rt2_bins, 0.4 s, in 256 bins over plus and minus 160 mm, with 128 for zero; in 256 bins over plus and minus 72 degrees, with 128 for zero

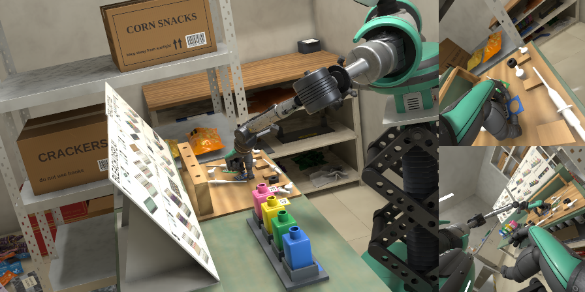R 197 -6 183, -59 80 -1, 81 59 -1, 51, tips 15 14 124, 24 80 126, 6 80 125, -10 40 66, -21 39 60. L 508 243 4, 1 0 -100, -69 72 0, 20, tips 17 -22 106, 17 -71 108, 6 -44 68, -10 -40 60, -21 -40 54. Base. Camera -63 1716 707, 38 -86 -34, -93 -34 -17

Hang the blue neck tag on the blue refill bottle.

0 128 128 128 128 128 128 120 128 128 128 128 128 128 128 128 128 128 128 128 128 128 128 127 128 141 128 128 128 240 128 128 128 128 128 128 128 128 126 128 127 127 128 128 127 128 128 128
